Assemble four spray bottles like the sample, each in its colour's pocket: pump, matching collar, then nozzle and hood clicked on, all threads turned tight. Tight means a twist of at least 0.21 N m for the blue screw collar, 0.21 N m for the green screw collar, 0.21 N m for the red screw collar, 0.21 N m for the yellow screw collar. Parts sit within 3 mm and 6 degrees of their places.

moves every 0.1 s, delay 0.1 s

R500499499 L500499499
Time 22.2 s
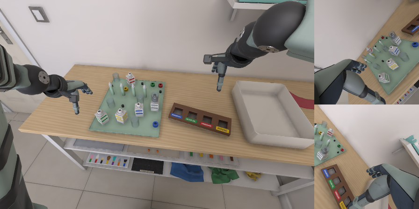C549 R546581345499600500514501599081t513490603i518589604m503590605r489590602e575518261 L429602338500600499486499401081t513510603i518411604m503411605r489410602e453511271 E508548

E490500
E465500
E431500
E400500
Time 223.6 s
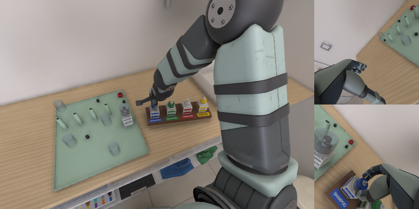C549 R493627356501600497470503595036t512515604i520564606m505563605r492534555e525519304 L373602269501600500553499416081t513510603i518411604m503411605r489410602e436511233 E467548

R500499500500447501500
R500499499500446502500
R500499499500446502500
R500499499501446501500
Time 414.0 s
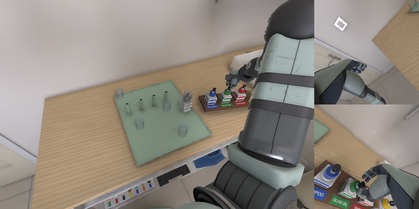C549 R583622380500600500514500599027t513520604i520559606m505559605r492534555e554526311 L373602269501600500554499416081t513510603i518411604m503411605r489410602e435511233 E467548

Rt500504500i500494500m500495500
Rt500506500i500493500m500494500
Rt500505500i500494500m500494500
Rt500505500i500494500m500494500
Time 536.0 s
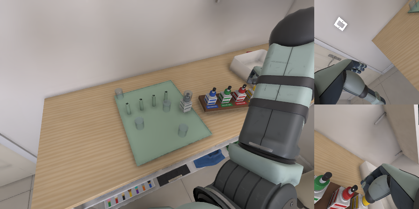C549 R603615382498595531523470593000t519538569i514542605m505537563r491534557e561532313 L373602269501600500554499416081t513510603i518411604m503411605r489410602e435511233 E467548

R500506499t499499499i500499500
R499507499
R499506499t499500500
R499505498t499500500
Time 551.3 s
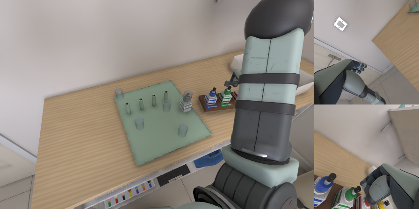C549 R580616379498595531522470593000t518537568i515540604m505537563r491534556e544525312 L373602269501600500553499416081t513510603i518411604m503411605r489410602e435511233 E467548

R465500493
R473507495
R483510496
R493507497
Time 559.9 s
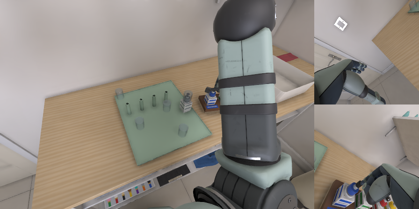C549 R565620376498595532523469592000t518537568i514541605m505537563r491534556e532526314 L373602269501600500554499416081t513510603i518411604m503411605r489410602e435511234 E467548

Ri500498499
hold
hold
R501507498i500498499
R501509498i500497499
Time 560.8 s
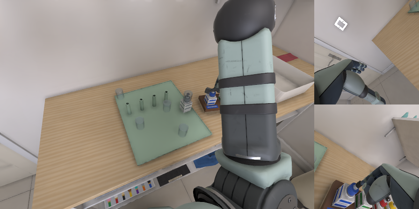C549 R565621376499594533523468592000t518537568i514542605m505537563r491534556e533527315 L373602269501600500554499416081t513510603i518411604m503411605r489410602e435511234 E467548

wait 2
R501509499i501496499
R501505500
R501502501
R501500500
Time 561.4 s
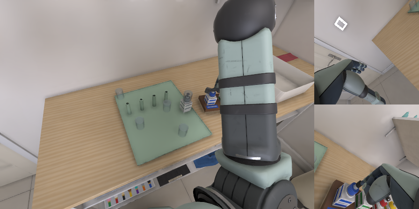C549 R565620376498595532523469592000t518537568i515541605m505537563r491534556e532526314 L373602269501600500554499416081t513510603i518411604m503411605r489410602e435511234 E467548

R500500499i500498499
hold
hold
R500500498
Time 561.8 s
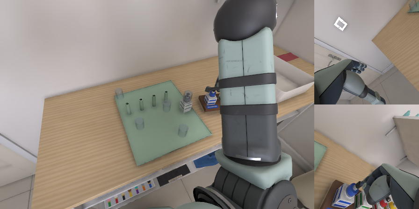C549 R565620376498595531523470593000t518537568i515538604m505537563r491534556e532526313 L373602269501600500554499416081t513510603i518411604m503411605r489410602e435511233 E467548

Ri500501500
R499500499
R498500500
Ri499502501
R498500500
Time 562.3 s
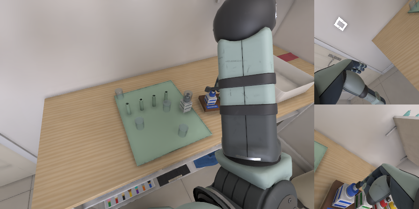C549 R565620376498595531523470593000t518537568i515538604m505537563r491534556e531526313 L373602269501600500554499416081t513510603i518411604m503411605r489410602e435511233 E467548

R499500500
Ri499502501
hold
hold
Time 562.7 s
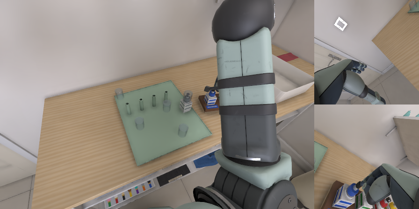C549 R564620376498595531523470593000t518537568i515540604m505537563r491534556e531526313 L373602269501600500554499416081t513510603i518411604m503411605r489410602e435511233 E467548

hold
hold
R501498499
R502493498i500499500
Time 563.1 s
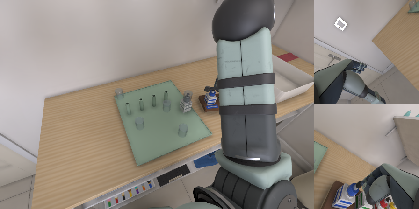C549 R564620376498595531523470593000t518537568i514541605m505537563r491534556e531526313 L373602269501600500554499416081t513510603i518411604m503411605r489410602e435511233 E467548

R502484498
R501478497
R501484497
hold
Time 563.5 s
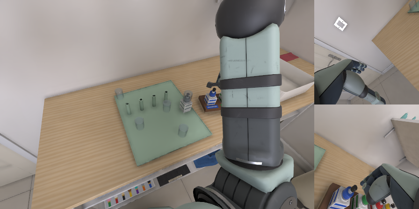C549 R565614375498595531523470593000t518537568i515540604m505537563r491534556e531522309 L373602269501600500554499416081t513510603i518411604m503411605r489410602e435511233 E467548

hold
hold
R500499499
Ri500501500
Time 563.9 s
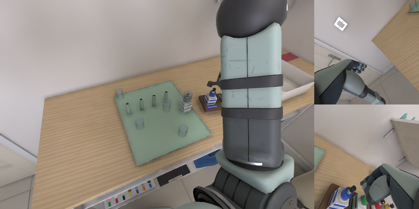C549 R565614375498595531523470593000t518537568i515540604m505537563r491534556e531522308 L373602269501600500553499416081t513510603i518411604m503411605r489410602e435511233 E467548

Rt500500506i499508502m500500503
R500499499t498494523i500524504m499504518
Rt496475535i502537503m499520535
Rt495455529i503542499m500546537
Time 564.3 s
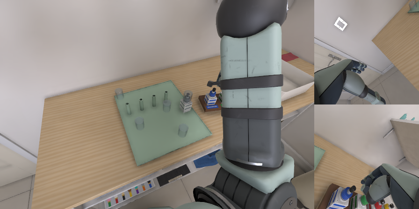C549 R565613375498595531523470593000t517536582i514551607m504537574r491534556e531522308 L373602269501600500554499416081t513510603i518411604m503411605r489410602e435511233 E467548

Rt497461515i505531496m501545524
Rt499473501i504518496m501535508
Rt500489498
hold
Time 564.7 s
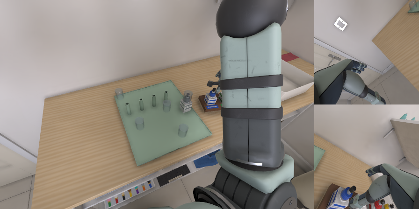C549 R565613375498595531523470593081t513493604i519586605m505586606r491534556e530522308 L373602269501600500554499416081t513510603i518411604m503411605r489410602e435511233 E467548

hold
R508497500498500500500t500506501i500498501m500499500
R517496502496500500500t500509501i500494501m500495500
R525496504494500500500t500512501i500491501m500492500
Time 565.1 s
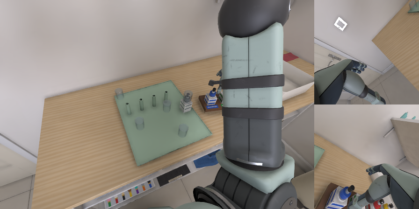C549 R567613376498596529523472593081t513493604i520588605m505588606r491534556e531522308 L373602269501600500553499416081t513510603i518411604m503411605r489410602e435511233 E467548

R529498505493500500500t500511500i500490500m500490500
R530499506493500500500t500511500i500490500m500489500
R530499506493500499500t500511500i500490500m500489500
R529498505493500499500t500511500i500489500m500489500
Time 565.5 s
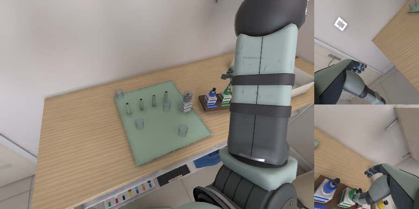C549 R579612378498598519523482596057t513506605i520575605m505576606r491534556e539523310 L373602269501600500553499416081t513510603i518411604m503411605r489410602e435511233 E467548

R529498505493500499500t500512500i500489500m500489500
R530498505493500499500t500506500i500489500m500489500
R530499505493500500500i500495500m500494500
R529502505493500500500t500503500i500495500m500494500
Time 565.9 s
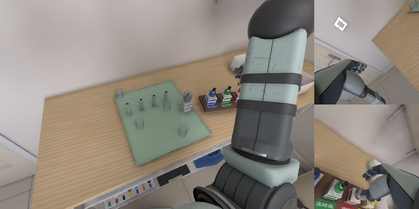C549 R592612381499600508522492597032t513518605i520562606m505563606r491534556e548526313 L373602269501600500553499416081t513510603i518411604m503411605r489410602e435511233 E467548

R527505505494500499500m500496500
R519508503496500499500t500503499i500497499m500497499r500500499
R510511501497500500500t500501500i500499500m500498500r501500500
R503512500t500501500m500499500
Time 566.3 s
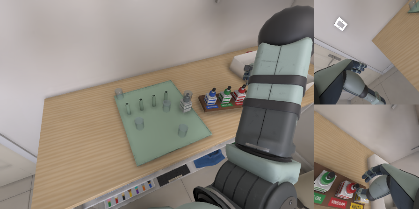C549 R602615383500600500522500597025t513520604i519558605m505558605r491534555e556532315 L373602269501600500553499416081t513510603i518411604m503411605r489410602e435511233 E467548

R500512499
R499512499
R500511498r499500500
R500506498
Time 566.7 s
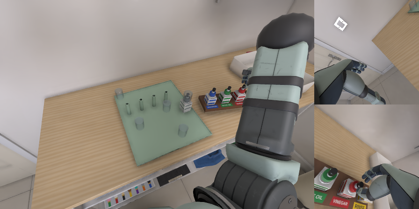C549 R603621383500600499522501597025t513521604i520558606m505558605r492534556e558535317 L373602269501600500554499416081t513510603i518411604m503411605r489410602e435511233 E467548

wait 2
R499498499
Rt500502500i500497500m500498500
Rt500505500i500494500m500495500
Rm500495500
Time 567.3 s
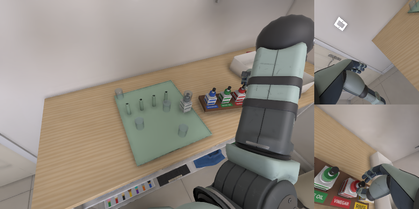C549 R603622383500600499522501597024t513521605i520558606m505557605r491533556e558536318 L373602269501600500554499416081t513510603i518411604m503411605r489410602e435511233 E467548

Rt500505500i500494500m500494500
Rt500504500i500494500m500494500
Rt500504500i500494500m500494500
Rt499500500i500493500
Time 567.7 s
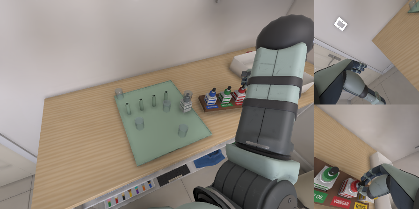C549 R603622383500600499522501597012t513527605i520550606m505550606r491533556e558536318 L373602269501600500554499416081t513510603i518411604m503411605r489410602e435511233 E467548

Rt500502499i500499499m500499499
Rt500502499r500500499
hold
R499499499
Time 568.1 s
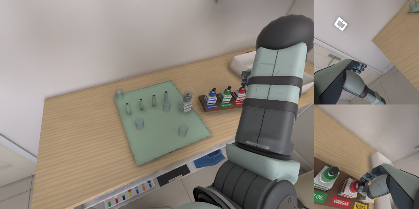C549 R603622383500600499522501597010t513526605i520548606m505549606r491533555e558536318 L373602269501600500554499416081t513510603i518411604m503411605r489410602e435511233 E467548

R499498499
hold
hold
hold
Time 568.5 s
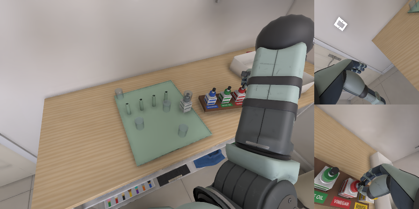C549 R602622383500600499522501597011t513526605i520549605m505549605r491533555e558536318 L373602269501600500554499416081t513510603i518411604m503411605r489410602e435511233 E467548

R500498499
R500497499
R500496498
hold
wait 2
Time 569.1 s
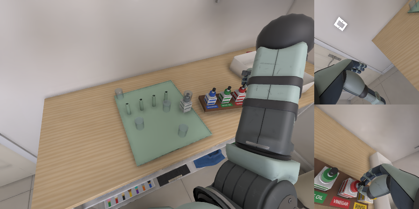C549 R602621383500600499522501597011t513526605i520549605m505549605r491533555e558535317 L373602269501600500554499416081t513510603i518411604m503411605r489410602e435511233 E467548

hold
R500500499e497503503
R499501499
R499501499
hold
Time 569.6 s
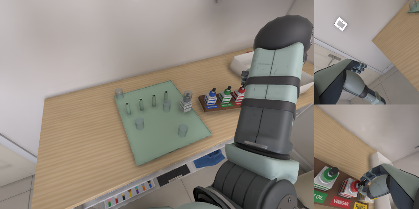C549 R602622383500600499522501597011t513526605i520549605m505549605r491533555e557536318 L373602269501600500554499416081t513510603i518411604m503411605r489410602e435511233 E467548

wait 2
Rt500501500
Rt501500500i500500501m500499500
Rt500499500i500501500m500501500
Rt500499500
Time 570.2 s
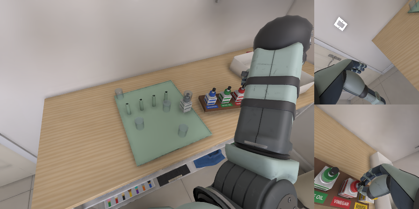C549 R602622383500600499522501597011t513526605i520549606m505549606r491533555e557536318 L373602269501600500554499416081t513510603i518411604m503411605r489410602e435511233 E467548

Rt500499500i500502500m500502500
R500497499t500498500i500502500m500502500
R500490498t500495500i500506500m500505500
R498481498i500507500m500507500
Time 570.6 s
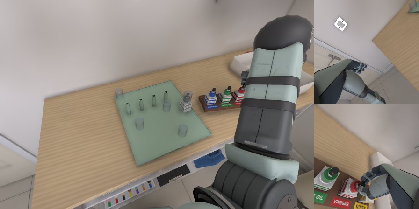C549 R602622383499600499522501597014t513525605i520551606m505551606r491533555e557536318 L373602269501600500554499416081t513510603i518411604m503411605r489410602e435511233 E467548

R486477496t500498500r500500501
R473479494i500503500m500503500
R463488493
R460499493
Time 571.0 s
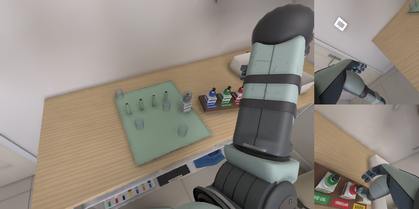C549 R597614382500600499522501597024t513521605i520558606m505558606r491533555e551530315 L373602269501600500554499416081t513510603i518411604m503411605r489410602e434511233 E467548

R469511495
R482519497
R493520498500500500500
R498516499
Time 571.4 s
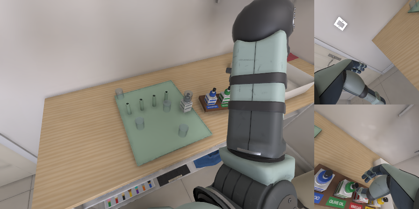C549 R584618380500600499522501597024t513521605i520558606m505558606r491533556e542529316 L373602269501600500554499416081t513510603i518411604m503411605r489410602e435511233 E467548

R500509499
hold
hold
R500498498
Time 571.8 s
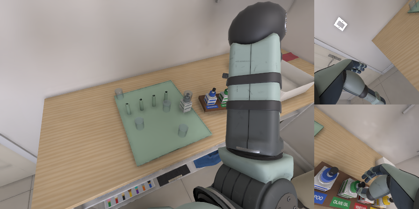C549 R583623380500600499522501597024t513521605i520558606m505558606r491533556e542531317 L373602269501600500553499416081t513510603i518411604m503411605r489410602e435511233 E467548

hold
hold
Rt500505500i500496500m500496500
Rt500506500i500494500m500494500
Rt500506500i500494500
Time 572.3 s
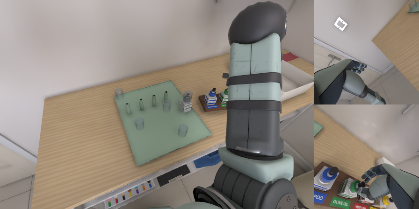C549 R583622380500600499522501597020t513523605i520556606m505556606r491533556e542531317 L373602269501600500554499416081t513510603i518411604m503411605r489410602e435511233 E467548

Rt499505500i500494500m500494500
Rt499505500i500494500m500494500
Rt500501500i500494500m500494500
Rt500503499i500498499m500498499
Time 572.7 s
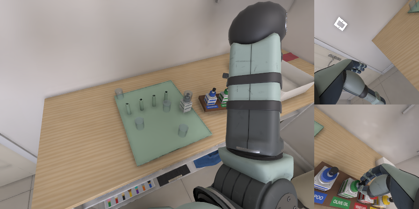C549 R584622380500600499522501597010t513527605i520549606m505550606r491533556e542531317 L373602269501600500554499416081t513510603i518411604m503411605r489410602e435511233 E467548

Rr500500499
hold
hold
hold
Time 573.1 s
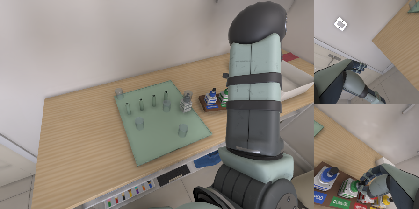C549 R583622380500600499522501597010t513527605i521549605m506550606r491533555e542531317 L373602269501600500554499416081t513510603i518411604m503411605r489410602e435511233 E467548

hold
R500498499
R500497499
R500496498
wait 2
R500498499
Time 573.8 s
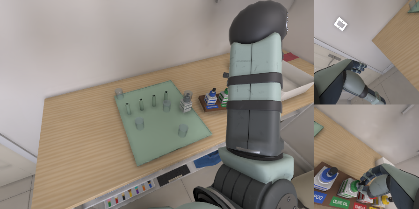C549 R584622380500600499522501597010t513527605i521549605m506550606r491533555e542530317 L373602269501600500553499416081t513510603i518411604m503411605r489410602e435511233 E467548

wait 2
R500500499
R500501499
R500501498
R499501498
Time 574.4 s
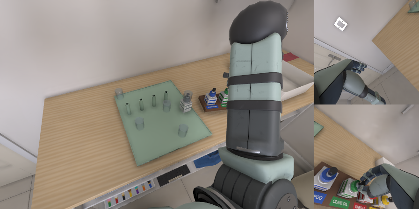C549 R584622380500600499522501597010t513527605i521549605m506550606r491533555e542531317 L373602269501600500554499416081t513510603i518411604m503411605r489410602e435511233 E467548

hold
hold
R500499499
hold
Rt500502500
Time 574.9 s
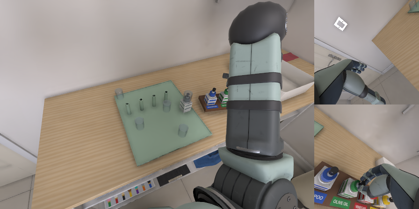C549 R584622380500600499522501597010t513527605i521549605m506550606r491533555e542531317 L373602269501600500554499416081t513510603i518411604m503411605r489410602e435511233 E467548

Rt500501500i500499500m500499500
Rt500499500i500501500m500501500
hold
R500499499500501500500t500499500i500502500m500502500
Rt500499500i500502500
R500497499t500497500i500504500m500503500
R500489498t500494500i500507500m500507500
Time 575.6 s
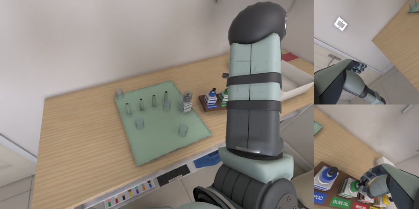C549 R584622380500600499523501597013t513525605i521551605m506552606r491533555e542531317 L373602269501600500554499416081t513510603i518411604m503411605r489410602e435511233 E467548

R497481498500499500500r500500501
R486477496t500497499
R473479494t500500499i499501500m500501499
R462488492
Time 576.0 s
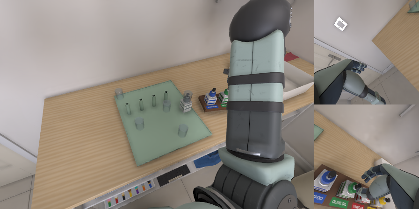C549 R581616380500600499522501597025t512520605i521557605m506558606r491533555e539527314 L373602269501600500554499416081t513510603i518411604m503411605r489410602e435511233 E467548

R459499492
R469510494
R482517496e483509505
R492519498
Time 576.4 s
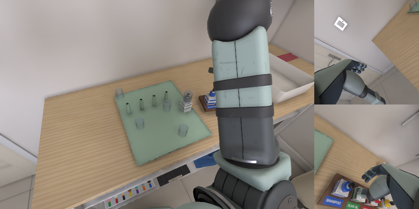C549 R567615377500600499522501597024t513521604i520558605m506558605r491533556e528524311 L373602269501600500554499416081t513510603i518411604m503411605r489410602e435511233 E467548

R498516499
R500509499501500500500
hold
hold
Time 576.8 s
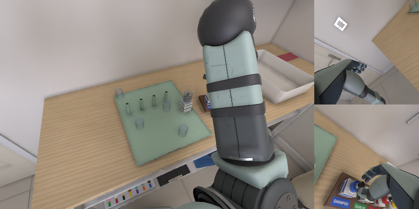C549 R564622377500600499522501597024t513521604i520558605m506558605r491533556e525528313 L373602269501600500553499416081t513510603i518411604m503411605r489410602e435511233 E467548

hold
Rt500501500i500498500m500499500
Rt500504500i500495500m500496500
Ri500495500
Rt500504500i500495500m500496500
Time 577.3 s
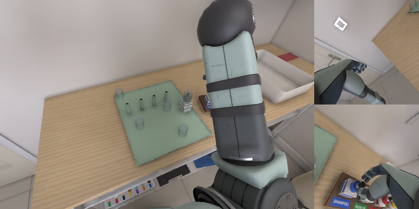C549 R564622377500600499522501597022t513522604i520556605m506557605r491533556e525528314 L373602269501600500553499416081t513510603i518411604m503411605r489410602e435511233 E467548

Rt500504500i500495500m500496500
Ri500495500m500496500
Rt500504500i500494500m500496500
Rt500499500i500494499m500496500
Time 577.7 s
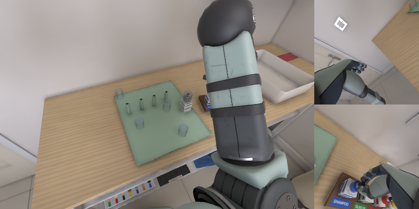C549 R564622377500600499522501597012t513526604i520550606m506552605r491533556e525528314 L373602269501600500553499416081t513510603i518411604m503411605r489410602e435511233 E467548

Rt500501500i500499499m499500500
Rm500501500r500500499
hold
R501500499
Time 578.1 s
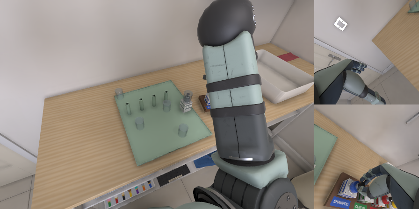C549 R564622377500600499522501597011t513526605i520548605m505550605r491533555e525528314 L373602269501600500554499416081t513510603i518411604m503411605r489410602e435511233 E467548

hold
hold
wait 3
R501500498
hold
